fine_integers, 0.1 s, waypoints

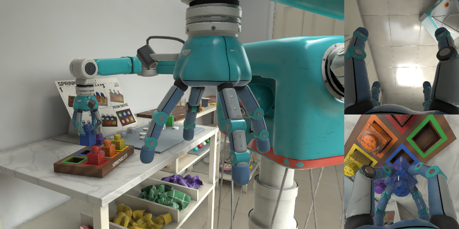R 559 -284 110, 0 -1 -100, 86 -50 0, 36, tips 0 -24 122, 24 0 122, 0 25 122, -25 0 122. L 393 372 240, 0 0 -100, 0 -100 0, 126, tips 0 73 123, 73 0 123, 0 -73 123, -73 0 123. Base. Camera 515 646 335, -27 -95 -18, -96 27 1
55882,-28439,10972,27207,15650,-101,3563,0,-2438,12228,2405,0,12197,0,2465,12235,-2518,0,12230,39335,37163,23960,31414,0,-29,12610,0,7273,12312,7280,0,12308,0,-7280,12308,-7279,0,12308,0,0,0

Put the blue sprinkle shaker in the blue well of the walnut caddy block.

55967,-28438,9972,27269,15684,-54,2113,0,-368,11151,-395,100,10697,-100,-538,10537,382,100,10730,39330,37168,23964,31414,1,-12,12610,0,7273,12311,7281,0,12308,0,-7281,12308,-7280,0,12308,-30,5,-10
